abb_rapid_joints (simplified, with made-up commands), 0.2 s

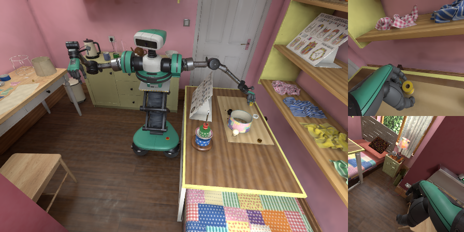R joints 32 77 24 108 91 -100 16, 416 -411 1156, 0 17 -99, 100 10 1, 39, tips 15 10 125, 15 83 126, 6 44 74, -10 40 66, -21 39 59. L joints 55 104 -120 48 127 -13 75, 50 930 814, 34 22 -92, 54 -84 0, 32, tips 15 -14 124, 15 -79 125, 6 -43 74, -10 -40 66, -21 -39 59. Torso joints 221. Base. Camera 1386 252 1705, -77 -3 -64, -7 100 3
T_ROB_R: MoveAbsJ [32.0,76.9,23.7,107.6,91.3,-99.9,15.8], v10, fine, tool0;
T_ROB_R: g_MoveTo 38.7;
T_ROB_R: Set_thumb [15.3,9.9,124.6];
T_ROB_R: Set_index [14.8,83.5,125.6];
T_ROB_R: Set_middle [6.4,43.8,74.2];
T_ROB_R: Set_ring [-9.8,39.8,66.0];
T_ROB_R: Set_little [-21.2,39.2,59.4];
T_ROB_L: MoveAbsJ [54.6,103.8,-119.6,47.9,127.0,-13.4,75.1], v10, fine, tool0;
T_ROB_L: g_MoveTo 32.1;
T_ROB_L: Set_thumb [15.1,-14.1,124.4];
T_ROB_L: Set_index [15.1,-79.0,125.1];
T_ROB_L: Set_middle [6.2,-43.4,74.0];
T_ROB_L: Set_ring [-9.7,-39.8,65.8];
T_ROB_L: Set_little [-21.5,-39.5,59.2];
Set_torso [221.0];
Set_base [0.0,0.0,0.0];

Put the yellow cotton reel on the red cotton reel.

T_ROB_R: MoveAbsJ [32.0,76.9,23.7,107.6,91.3,-99.9,15.7], v10, fine, tool0;
T_ROB_R: g_MoveTo 38.8;
T_ROB_R: Set_thumb [15.3,9.7,124.6];
T_ROB_R: Set_index [14.8,84.0,125.6];
T_ROB_R: Set_middle [6.4,43.8,74.3];
T_ROB_R: Set_ring [-9.8,39.8,66.2];
T_ROB_R: Set_little [-20.7,39.1,59.0];
T_ROB_L: MoveAbsJ [54.5,102.8,-120.7,47.2,127.4,-13.0,75.6], v30, fine, tool0;
T_ROB_L: g_MoveTo 33.6;
T_ROB_L: Set_thumb [15.1,-13.0,124.4];
T_ROB_L: Set_index [15.1,-80.1,125.1];
T_ROB_L: Set_middle [6.2,-43.3,73.3];
T_ROB_L: Set_little [-21.4,-39.5,59.2];
Set_base [-0.1,0.0,0.0];
